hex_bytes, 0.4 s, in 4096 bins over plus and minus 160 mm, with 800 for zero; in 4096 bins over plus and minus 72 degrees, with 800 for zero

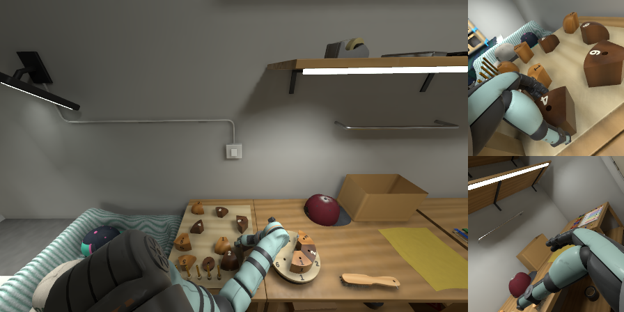R 420 464 -69, -25 2 97, 97 -6 25, 81, tips 13 -10 103, 18 89 104, 3 90 105. L 51 682 422, 2 96 29, 100 0 -8, 67, tips 13 1 104, 18 -79 105, 4 -79 105. Base. Head 46 28. Camera 1539, -1 48 88, 100 1 0

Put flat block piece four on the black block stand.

8008008008008008000008008008008008008008008008007FC8008088008008004E78007B080080084F80080084B7F6800800800800800
